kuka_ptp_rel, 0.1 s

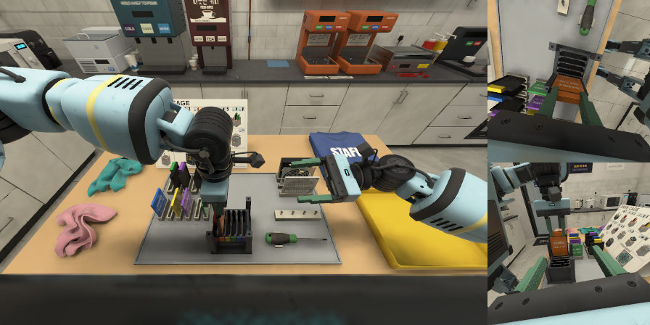R joints 53 65 -55 116 -34 44 -91, 380 -140 245, 2 99 -17, 99 1 17, 88. L joints 118 23 -104 119 -80 77 3, 339 58 213, 1 2 -100, -100 1 -1, 39. Torso joints 502. Base. Head 0 46. Camera 115 0 588, 69 0 -72, 0 -100 0

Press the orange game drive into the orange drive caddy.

L: PTP_REL {A1 -0.04, A2 0.01, A3 -0.04, A4 0.03, A5 -0.07, A6 -0.03, A7 0.02}
L: GRIP(30.0)
